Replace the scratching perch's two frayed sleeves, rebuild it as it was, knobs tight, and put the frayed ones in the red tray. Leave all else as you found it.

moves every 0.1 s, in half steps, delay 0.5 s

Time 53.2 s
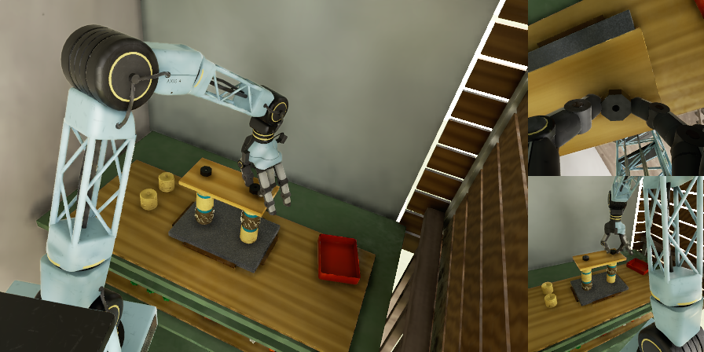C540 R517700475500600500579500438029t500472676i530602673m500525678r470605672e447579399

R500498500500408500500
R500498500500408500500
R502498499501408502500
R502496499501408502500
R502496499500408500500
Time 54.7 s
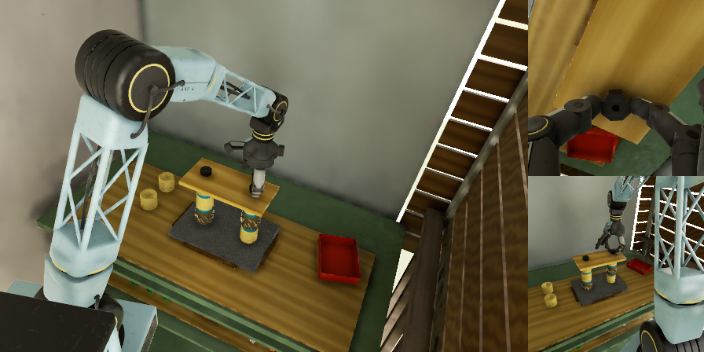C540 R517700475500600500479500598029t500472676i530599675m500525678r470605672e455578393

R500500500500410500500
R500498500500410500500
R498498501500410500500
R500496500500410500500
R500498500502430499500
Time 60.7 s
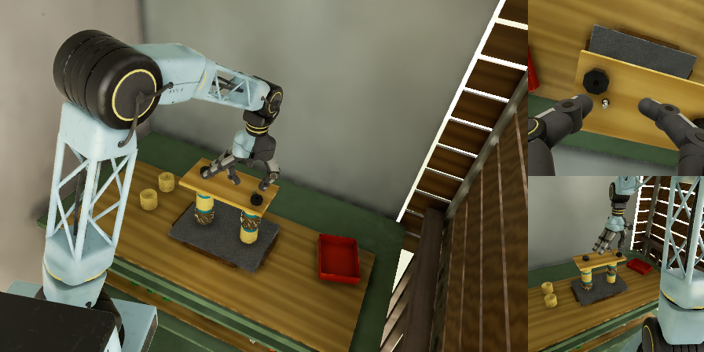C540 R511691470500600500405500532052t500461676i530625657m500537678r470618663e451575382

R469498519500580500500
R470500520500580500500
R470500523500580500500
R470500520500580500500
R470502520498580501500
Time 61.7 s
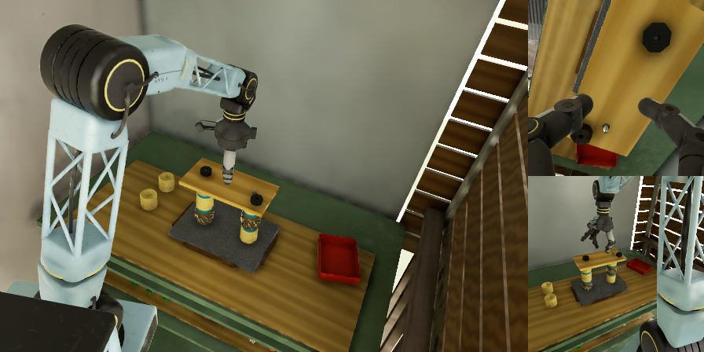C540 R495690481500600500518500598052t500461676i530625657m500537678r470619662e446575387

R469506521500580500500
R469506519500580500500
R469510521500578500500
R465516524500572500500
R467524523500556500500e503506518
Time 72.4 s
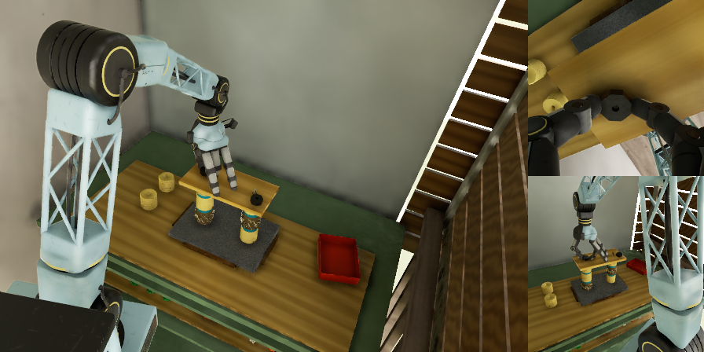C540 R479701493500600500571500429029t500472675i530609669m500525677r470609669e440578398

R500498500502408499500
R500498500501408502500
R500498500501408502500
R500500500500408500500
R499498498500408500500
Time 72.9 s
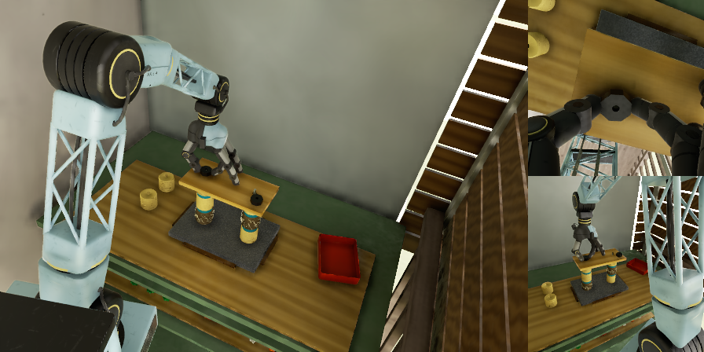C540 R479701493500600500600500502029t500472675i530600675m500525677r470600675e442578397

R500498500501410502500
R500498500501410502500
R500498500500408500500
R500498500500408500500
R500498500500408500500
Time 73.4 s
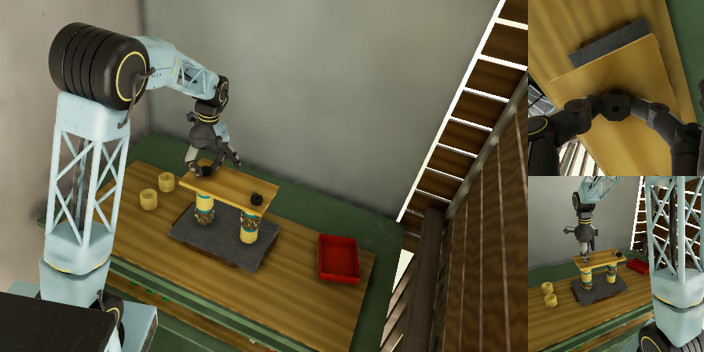C540 R479701493500600500567500574029t500472675i530600675m500525677r470600675e445577396

R500498500500408500500
R500498500500408500500
R500498500501408502500
R500498500501408502500
R500498500500410500500
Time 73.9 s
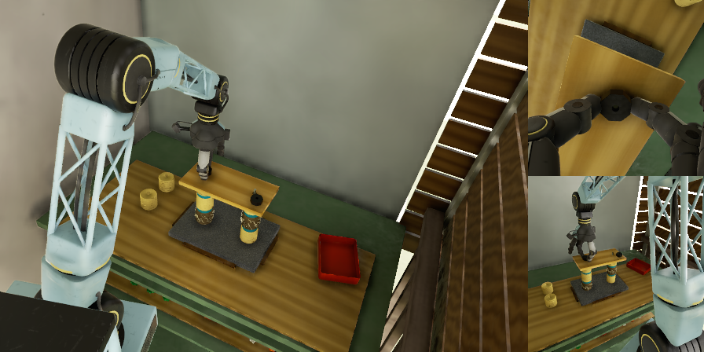C540 R479701493500600500492500600029t500472675i530600675m500525677r470600675e447578395

R500498500500410500500
R500498500500408500500
R500498500501408502500e520502493
R500498500501408502500
R500498500501408502500
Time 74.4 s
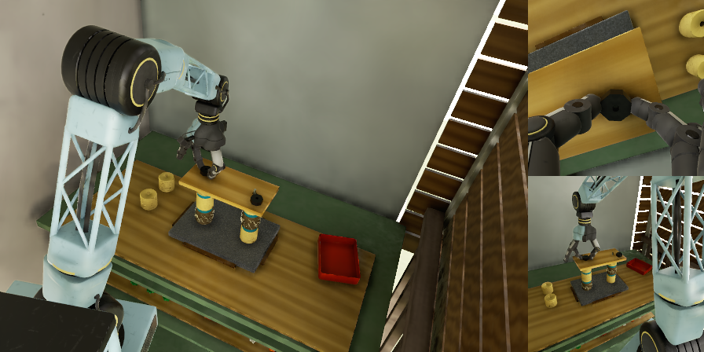C540 R479701493500600500422500563029t500472675i530600675m500525678r470600675e450578394

R500498500502406499500
R500498500502426499500
R500498500500462500500
hold
hold
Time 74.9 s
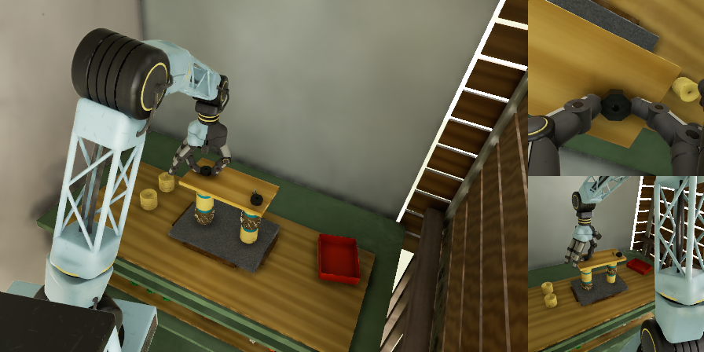C540 R479701493499600500401499487029t500472675i530600675m500525678r470600675e454578393

R500498500500504500500t500510497m500484495
R500500500500506500500t500504499m500494499
R500498500500508500500t500499500m500501500
R500500500500508500500
R500500500500508500500t500499500
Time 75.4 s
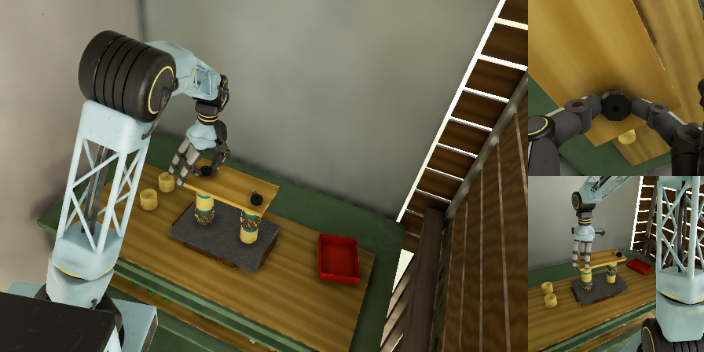C540 R479701493500600500415500448029t500472675i530600675m500525678r470600675e456579392

R500500500500512500500t500499500m500500499
R500500500500542500500t500497500m500502500
R500500500500572500500t500492500i500508495m500507500r500508495
R500500500500590500500t500491500i500514491m500510500r500514491
R500500500499592498500t500494500i500519487m500508500r500519487
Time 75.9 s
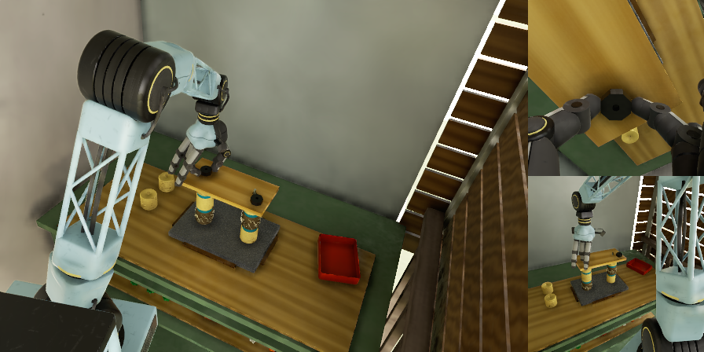C540 R479701493500600500412500452033t500471676i530600675m500527678r470600675e455578393

R500500500499592498500i500515490m500503500r500515490
R500500500500592500500i500511491r500511491
R499500498500594500500i500506495r500506495
R500500500500592500500i500504496r500504496
R498500501500590500500
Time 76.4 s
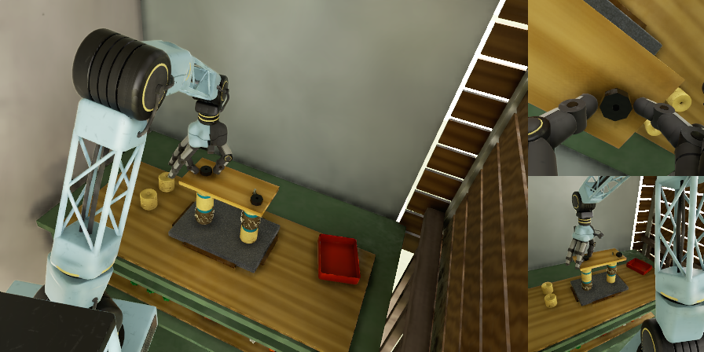C540 R479701493500600500400500502048t500463676i530609669m500535678r470609669e452578393

R500500500500588500500i500504496
R502500499498588501500i500503497r500505496
R500500500498588501500
R500500500500588500500r500504497
R500498500499588498500i500503497
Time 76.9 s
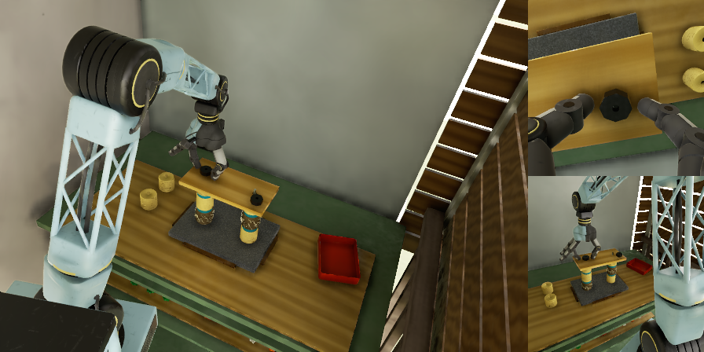C540 R478701493500600500433500574050t500462676i530621660m500536678r470622660e449578395

R499498498499590498500
R500500500500590500500r500499501
R500500500500588500500i500503497
R500500500500588500500
R498500501500588500500i500503497
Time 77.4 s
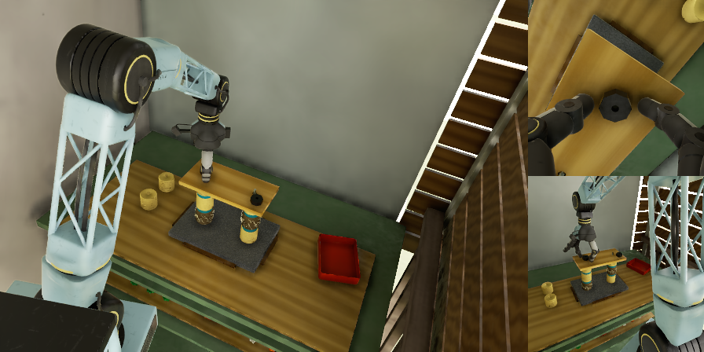C540 R478701493500600500505500600050t500462676i530620661m500536678r470626656e446578396

R500500500500588500500i500503497
R502500499500588500500i500503497e497500502
R500500500498588501500
R500500500498590501500i500505496
R500500500499590498500
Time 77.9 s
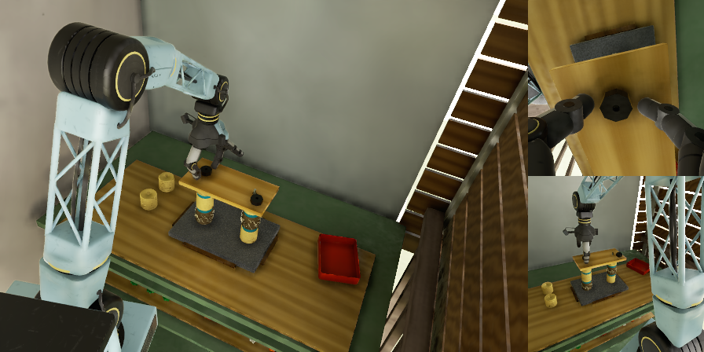C540 R478701493500600500575500566050t500462676i530618663m500536678r470624657e443577397

R500500500499588498500
R500500500500588500500i500505496
R500500500500588500500i500505496
R500500500500588500500
R500500500499588498500
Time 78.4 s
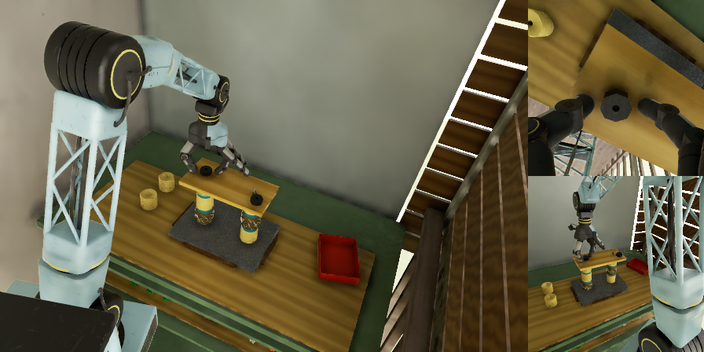C540 R479701493499600500600501493050t500462676i530617664m500536678r470624657e441577398

R500500500499590498500
R498500501498588501500
R500500500498586501500
R502500499500570500500
R500500500500548500500
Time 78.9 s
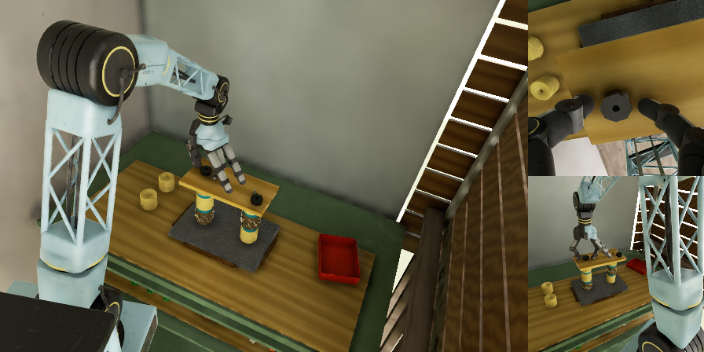C540 R479701493500600501566501425050t500462676i530624658m500536678r470624657e438577399

R500500500500534500500
R500500500500530500500
R500500500499530498500
R500500500499530498500
R500500500500530500500
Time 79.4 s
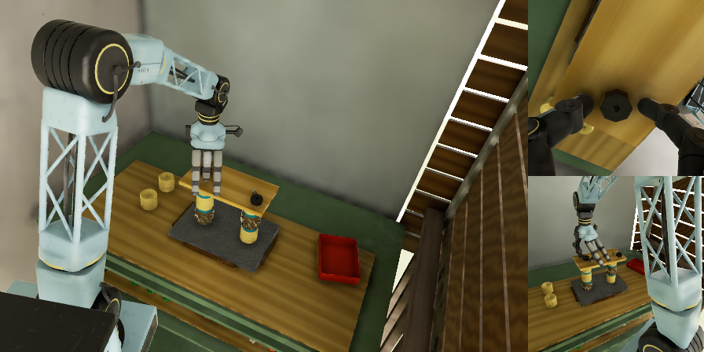C540 R478701493500600500501500400050t500462676i530625657m500536678r470624657e436578400

R500500500500520500500t500503500m500497500e488502504
Rt500507500m500493500
R498500501500496500500t500510500m500490500
R500500500500492500500t500512500m500489500
R502500499500492500500t500512500m500489500
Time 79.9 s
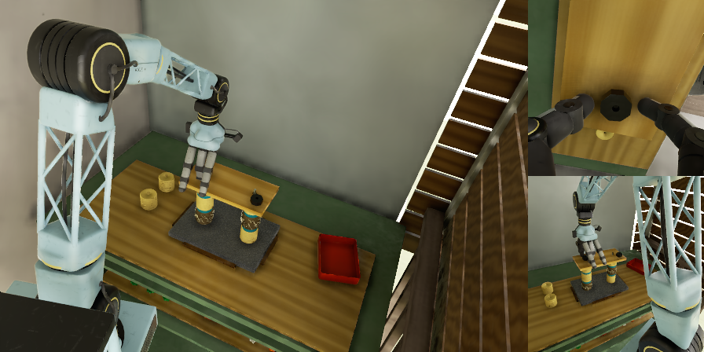C540 R479701493500600500474500403050t500462676i530625657m500536678r470624657e435578400

R500500500500492500500t500501499i500499501m500498499
R500500500500474500500t500504498i500496504m500490496r500497502
R500502500500442500500t500510496i500493506m500481493r500494505
R500500500500418500500t500513495i500493506m500479492r500492506
R500498500500408500500t500514495i500492506m500478492r500492506
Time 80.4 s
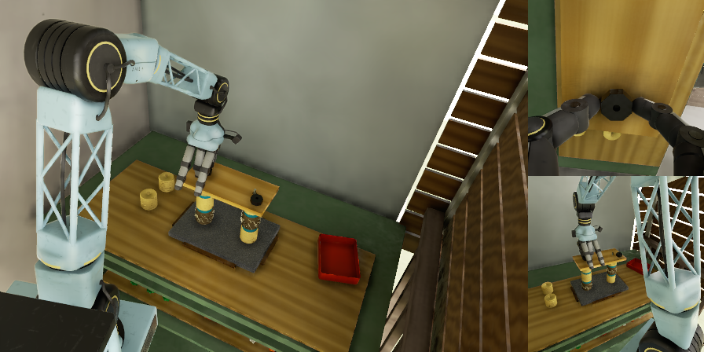C540 R478701493500600500471500404032t500472676i530625657m500527678r470624657e434578400

R500498500501408502500i500492506r500492506
R500498500501408502500i500492506r500492505
R500498500501408502500i500492505r500492505
R500498500502408499500i500492505r500492505
R500498500502408499500r500492505
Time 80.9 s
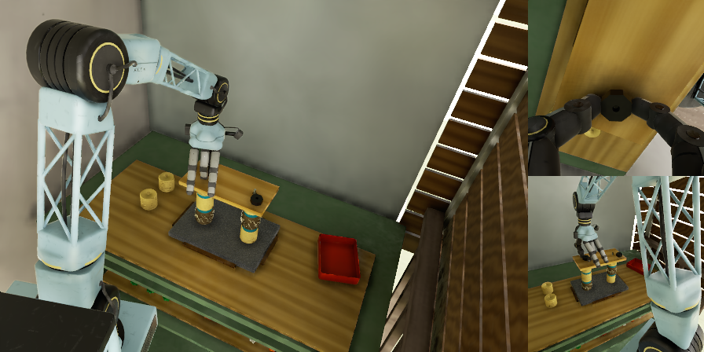C540 R478701493500600500514500401029t500473675i530618663m500525677r470618663e435578400

R500498500501408502500i500493504r500492505
R500498500501410502500r500491504
R500498500501410502500
R500498500502412499500i500497501r500495502
R500498500500412500500
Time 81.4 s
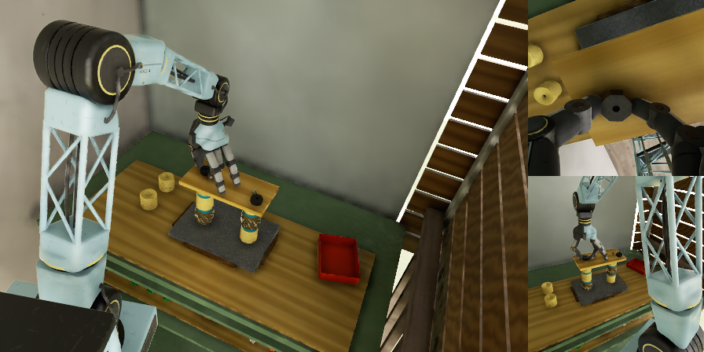C540 R478701493500600500582500443029t500473675i530606671m500525677r470606670e438578399

R500498500501412502500i500497501
R500498500501412502500i500496501
R500498500501412502500
R500498500500412500500
R500498500500412500500
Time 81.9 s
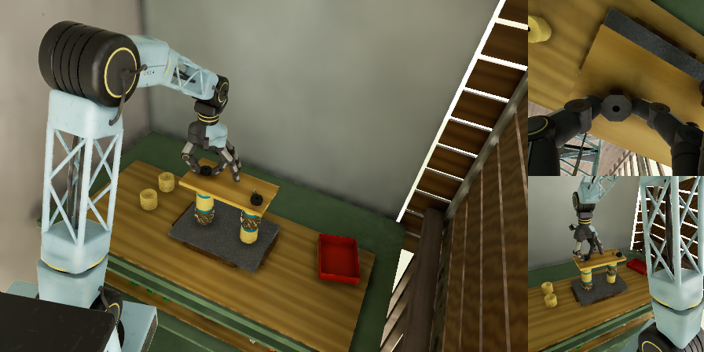C540 R479701493500600500598500518029t500473675i530599675m500525677r470595676e440578398

R500498500500412500500
R500498500500410500500
R500498500500410500500
R500498500501410502500
R498498501501410502500
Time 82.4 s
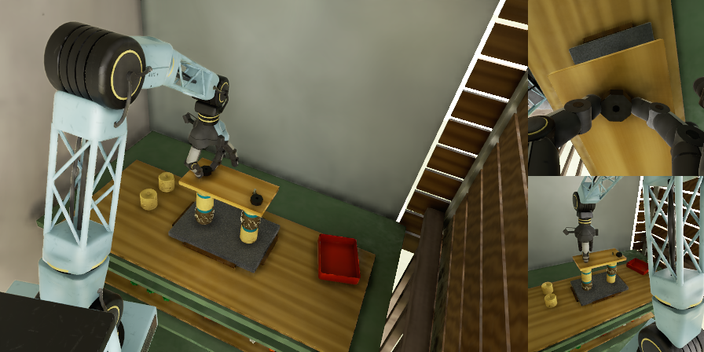C540 R479701493500600500557500582029t500473675i530594676m500525677r470595676e443577397

R500498500500410500500
R500498500500408500500
R500498500500408500500
R500498500500408500500
R500498500500408500500
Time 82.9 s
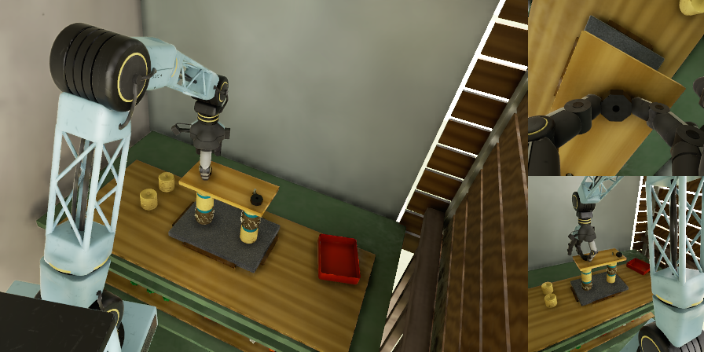C540 R479701493500600500481500598029t500473675i530594676m500525677r470595676e446578396

R500498500500408500500e518500494
R500498500501408502500
R500498500501408502500
R500498500500408500500
R500498500502408499500
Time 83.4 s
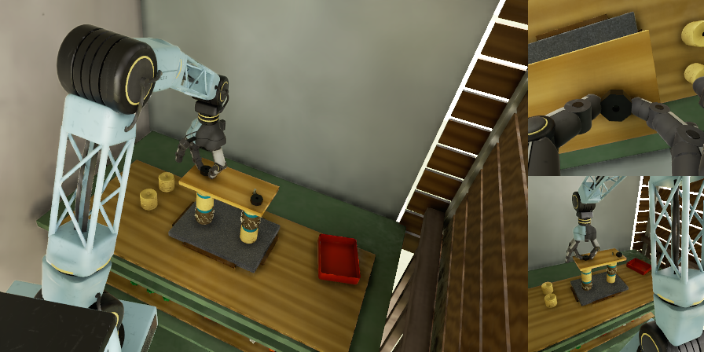C540 R479701493500600500416500554029t500473675i530595676m500525677r470595676e448578395

R500498500500418500500
R500498500500450500500
hold
hold
hold
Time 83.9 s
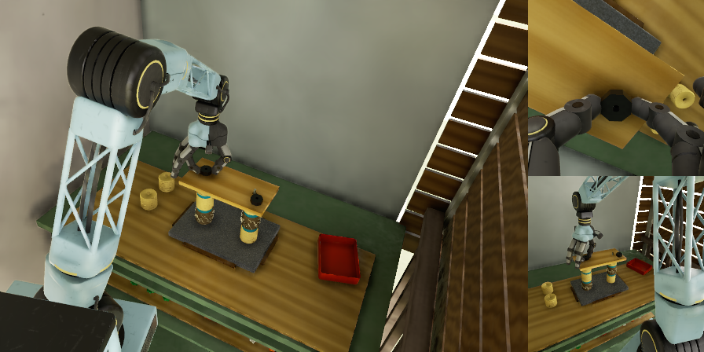C540 R479701493500600500403500475029t500473675i530595676m500525677r470595676e452578394

hold
hold
hold
R500496500
hold
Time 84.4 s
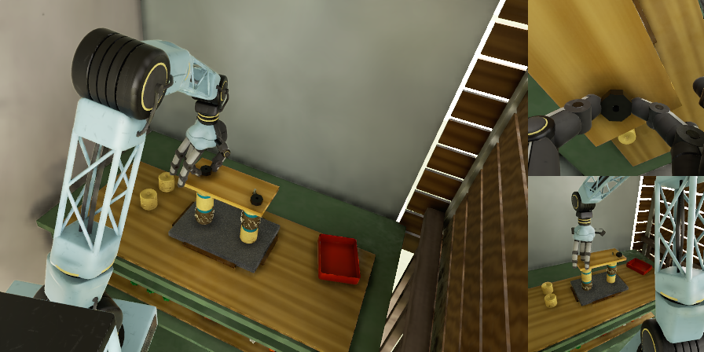C540 R479701493500600500415500448029t500473675i530595676m500525677r470595676e453578393

hold
R500498500500502500500t500509498m500486496
R500498500500506500500t500502499m500497499
R500496500500508500500t500499500m500501500
R500498500500508500500
R499498498500508500500t500499500
R499500498500512500500m500500499
R500500500500540500500t500496500i500502499m500503500r500502499
R500500500500572500500t500491500i500513494m500508500r500513493
R500500500500590500500t500490500i500517491r500520489
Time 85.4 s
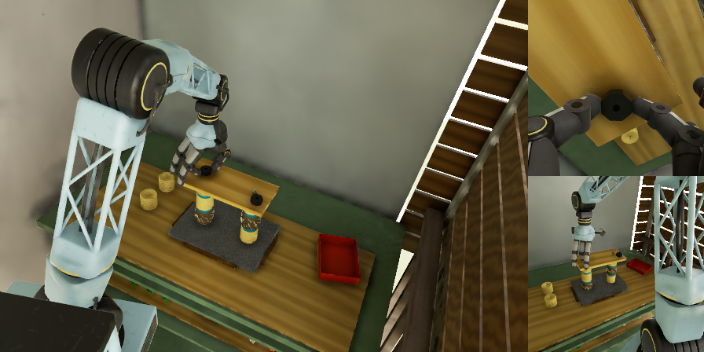C540 R479701493500600500412500452033t500471675i530595676m500528678r470595676e453578393

R499500498500590500500t500494500i500520488r500520488
R500500500500590500500t500498500i500517488r500517488
R500500500500588500500i500512491r500511492
R500500500500588500500i500508494r500507494
R502500499497588500500
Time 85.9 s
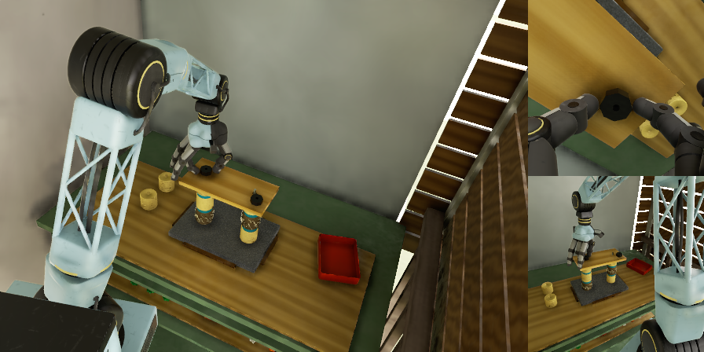C540 R478701493500600500400500494046t500464676i530605671m500533678r470606671e451578394

R500498500497590500500i500502498r500502498
R500500500500590500500
R500500500500588500500
R500500500500588500500i500501499
R500500500500588500500
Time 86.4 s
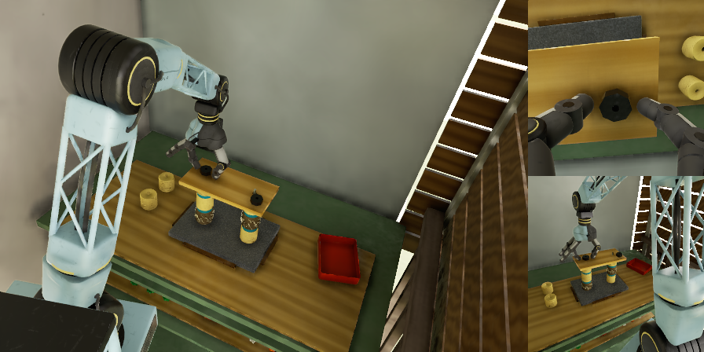C540 R479701492500600500425500566050t500462676i530624658m500535678r470623658e448578395

R500500500500588500500
R499498498500588500500
R500500500499588498500
R500500500499590498500
R500500500500590500500
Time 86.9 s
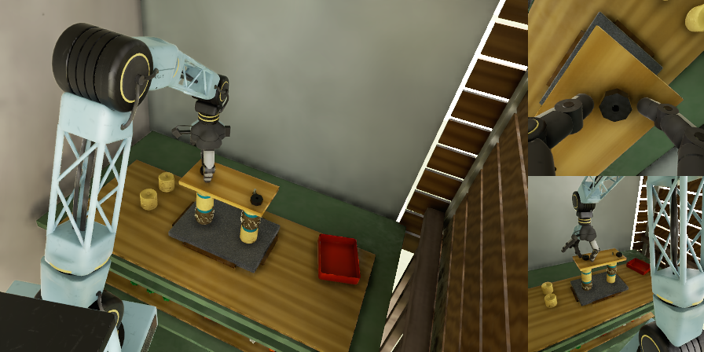C540 R479701493500600500495500600050t500462676i530624657m500535678r470624657e445577396

R500500500500588500500
R500500500500588500500
R498500501500588500500
R500500500498588501500
R500500500498588501500
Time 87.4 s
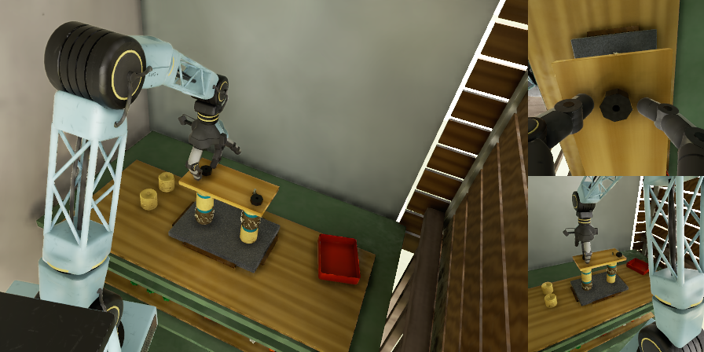C540 R479701493500600500567500574050t500462676i530625657m500535678r470624657e442577397

R500500500500588500500
R500500500499588498500
R500498500499588498500
R500500500500590500500
R500500500500590500500
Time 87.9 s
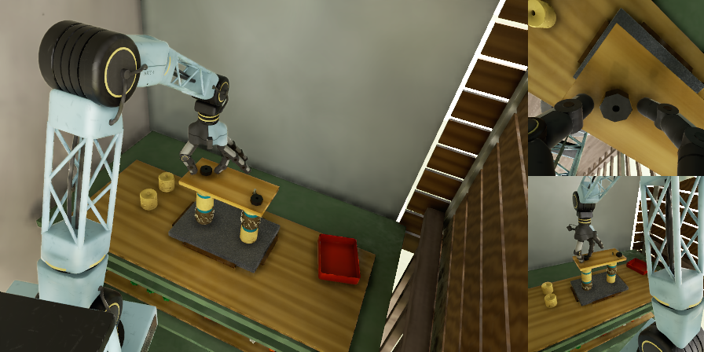C540 R478701493499600500600501505050t500462676i530625657m500535678r470624657e440577398

R500500500500588500500e497500502
R500500500500588500500
R502500499500588500500
R500500500498588501500
R498500501497588500500
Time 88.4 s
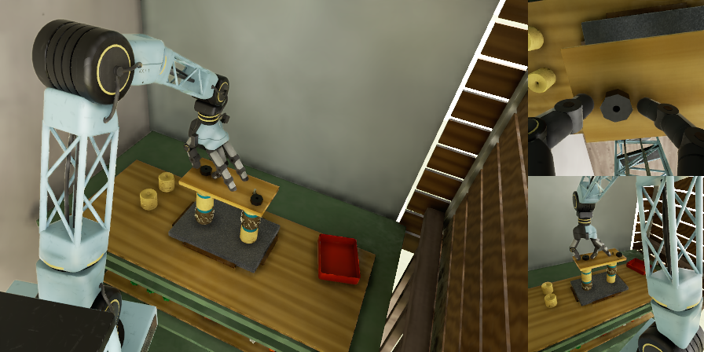C540 R478701492500600500573501432050t500462676i530625657m500535678r470624657e437577399

R500500500497588500500
R500500500500580500500t500502500m500498500
R500500500500548500500t500505500m500495500
R500500500500514500500t500508500m500491500
R500500500500494500500t500511500m500489500
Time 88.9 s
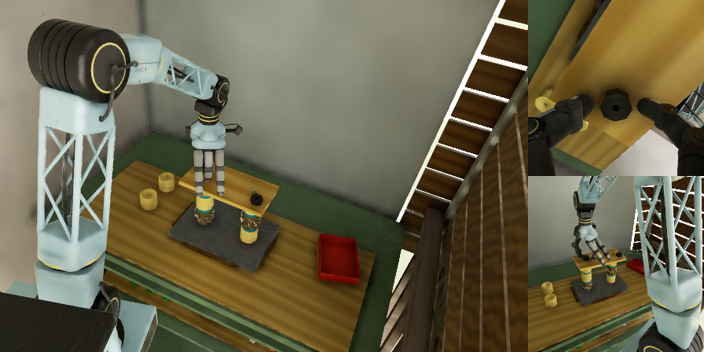C540 R479701493500600500504500400050t500462676i530625657m500535678r470624657e435578400

R500500500500490500500t500512500m500489500
R500500500500492500500t500511500m500494500
R500500500500484500500t500501499i500499501m500494498r500499501
R500502500500456500500t500506497i500494505m500485494r500494505
R500502500500426500500t500511495i500493506m500477491r500493506
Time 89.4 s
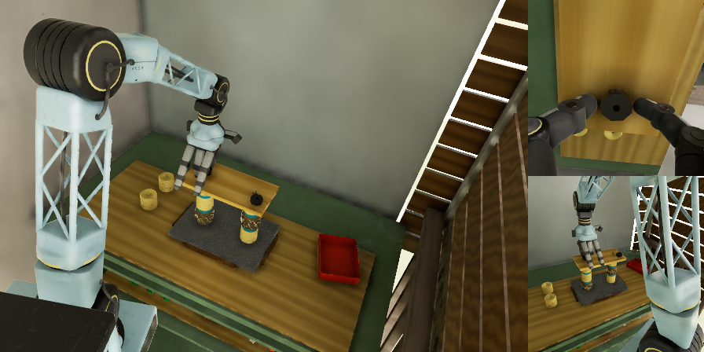C540 R478701493500600500469500405036t500469676i530625657m500528678r470624657e433578401

R500500500502410499500i500492506m500479492r500492506
R500498500502408499500t500514496i500492506m500477492r500492506
R500498500500408500500i500492506r500492506
R501500502501408502500i500492505r500492505
R501500502501408502500i500492505r500492505
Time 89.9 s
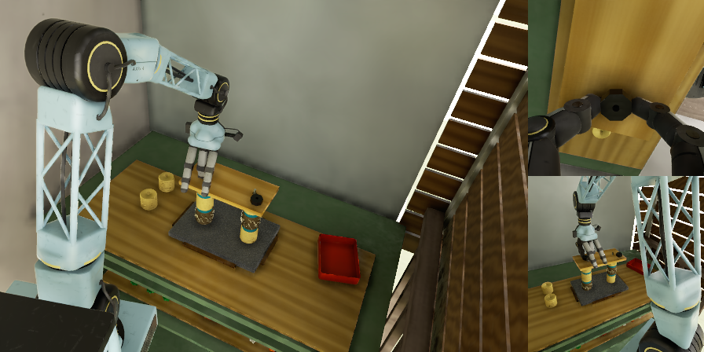C540 R478701493500600500499500400030t500472676i530620660m500525678r470620661e434578400

R500498500503410500500i500492505r500492505
R500500500502410499500i500492505r500492505
R500498500500410500500i500492505r500492505
R500500500500412500500i500492504r500493504
R500500500501412502500
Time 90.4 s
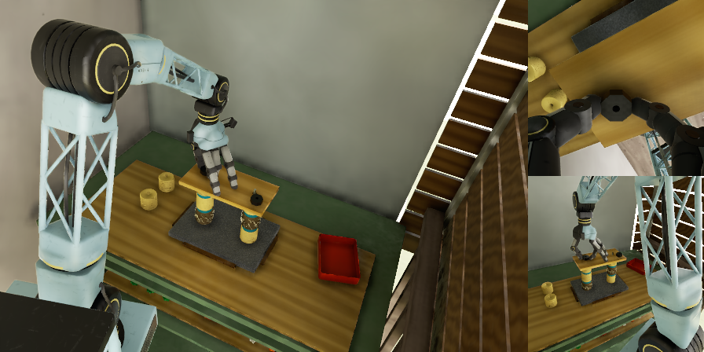C540 R478701492500600500572500431029t500473676i530608669m500525678r470608669e437577399

R500498500501412502500
R498500501500412500500i500498501
R498500501500412500500
R500500500501412502500
R500500500501412502500
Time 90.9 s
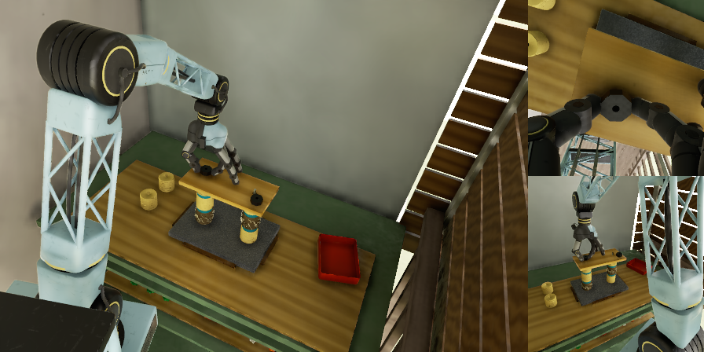C540 R479701492500600500600500503029t500473676i530597675m500525678r470598675e440577398

R500498500500412500500
R498500501500410500500
R498500501500410500500
R500498500501412502500
R500500500501412502500
